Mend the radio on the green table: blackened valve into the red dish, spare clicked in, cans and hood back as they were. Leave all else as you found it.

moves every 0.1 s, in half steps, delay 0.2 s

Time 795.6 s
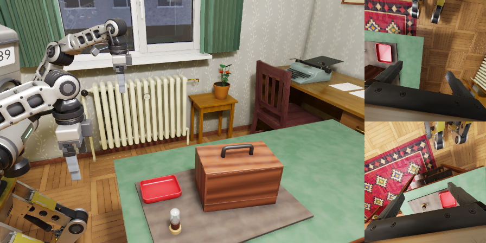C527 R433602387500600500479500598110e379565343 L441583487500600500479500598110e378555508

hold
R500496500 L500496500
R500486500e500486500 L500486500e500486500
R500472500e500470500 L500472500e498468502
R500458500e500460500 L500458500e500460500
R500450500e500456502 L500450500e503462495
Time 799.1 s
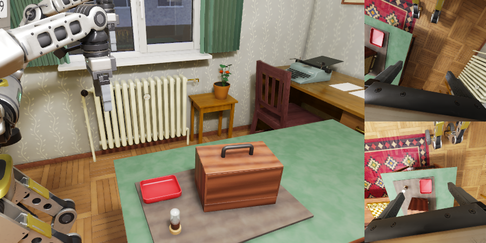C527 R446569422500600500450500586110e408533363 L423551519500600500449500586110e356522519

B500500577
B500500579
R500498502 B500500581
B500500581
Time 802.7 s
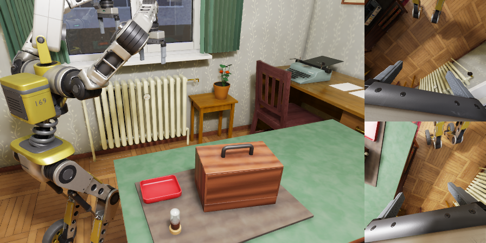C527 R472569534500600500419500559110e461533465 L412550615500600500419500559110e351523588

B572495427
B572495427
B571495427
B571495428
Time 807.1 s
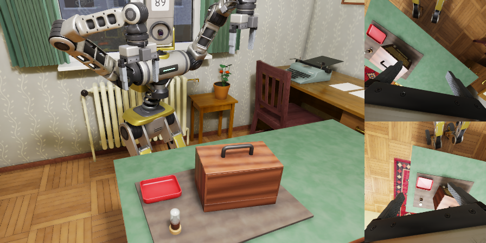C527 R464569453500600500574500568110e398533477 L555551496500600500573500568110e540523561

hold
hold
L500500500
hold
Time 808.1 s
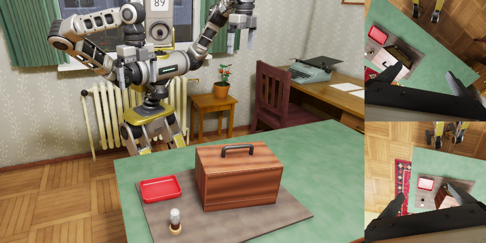C527 R463569453500600500574500567110e398533478 L554550496500600500574500567110e543524561

Le524516495
Le521518494
R500502500500500500460 L500500500500500500460e519518492
R495518497495504497460 L498512488494496501460e522516498
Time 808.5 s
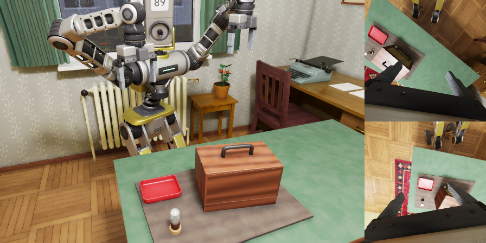C527 R463569453500600500574500567110e398533478 L554550496500600500574500568110e548528560

R490544490491512494460 L492526471485488505460
R482574483484518491478 L488538458479484508500
R475594478479524488500 L486546450476480511500
R473604477477526486500 L487550445472478512460
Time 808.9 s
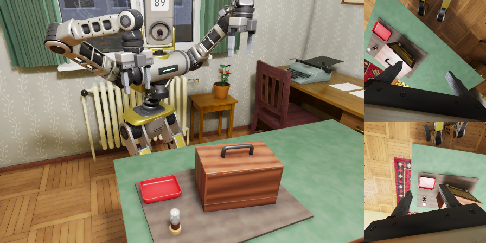C527 R461579451504600492579502561055e392539477 L553556490497599490568509572092e554531561

R475604476477526488500 L487548445471478510460
R480582482480520490500 L491540457477484509500
R485554487486514493500 L494526471485488505500
R488540490491510496500 L496518478489492504500
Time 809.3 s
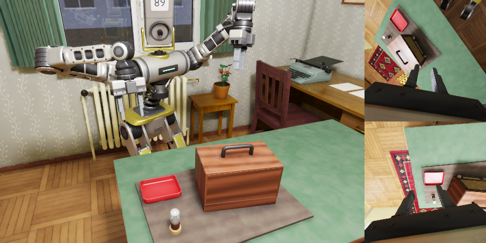C527 R456600446511596475589502545055e380559474 L550566479493595470555528578030e560534564

R490538492491510496500e497608476 L496518480489492504500
R492538491491508496500e520654467 L496518480491492504500
R490542490491510496500e533664479 L495522474489490504500
R486554489489514494500e516630511 L492534461481484506500
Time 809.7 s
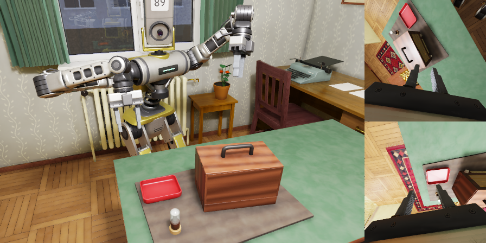C527 R454609444513594467592501539055e381585468 L549570474493592462549536579030e562536565

R484550491489514496500e495578527 L490544451473480509500
R489526494494508499500e493530518 L489546447471480510500e508510500
Re498506502 L491548447471478510500
L491548447471478510500
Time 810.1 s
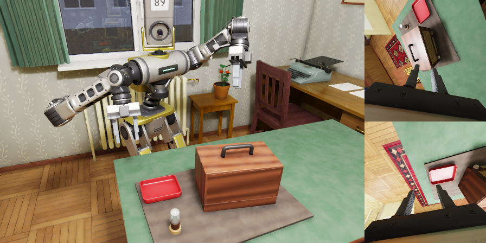C527 R451618442513591460595500530055e382604471 L548579464494584445536553577030e564538565

L489546447471478510500
L489544447471478510500
L490542449473480509500
L493536456477482509500
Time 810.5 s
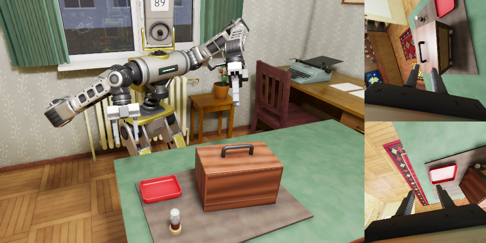C527 R451618442513591460595500530055e382604471 L546590452499570428518571568030e562539561

L495530464481484508500
L496528468483486507500e453486467
L494528471483488505500e480510469
L494526471483488505500e520544476
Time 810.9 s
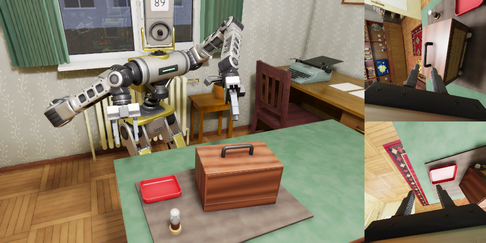C527 R451618442513591460595500530055e382604471 L544597444505558419507581558030e553536554

L496524470483486507500e542570477
L500524467481484508500e540580476
L497526466481484506500e527580472
L497518476487490505500e513554481
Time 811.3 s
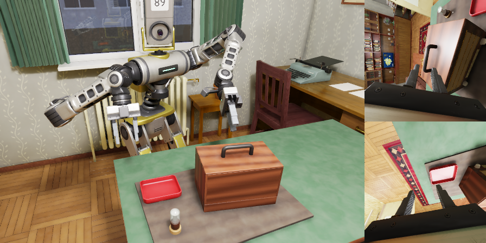C527 R452618442513591460595500530055e382604471 L543603437511548413497588548030e559549548

hold
hold
hold
L502516471
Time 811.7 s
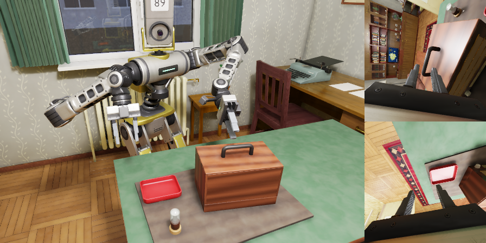C527 R451618442513591460595500530055e382604471 L543606434514543411493590542030e560556546

L507530442498500498500
L506534438
L506526450500500500500
L504514471
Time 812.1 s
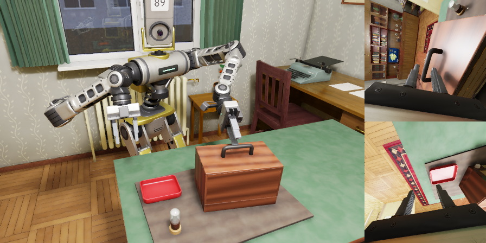C527 R451618442513591460595500530055e382604471 L544611424514542410494591541030e556563539

L502506487
L501502496
hold
hold
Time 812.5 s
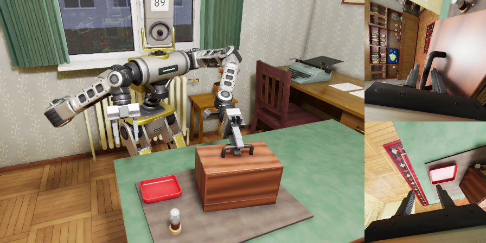C527 R451618442513591460595500530055e382604471 L545613420514542410493591541030e552566536

L500500500500500500470
hold
hold
hold
L502492500
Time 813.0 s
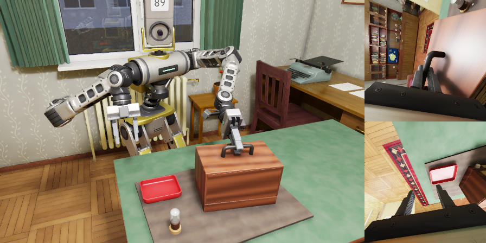C527 R451618442513591460595500530055e382604471 L545613420514542410494591542012e552566536

L502478500
L500466500
Re506514501 L498472500
Re514526499 L498486502
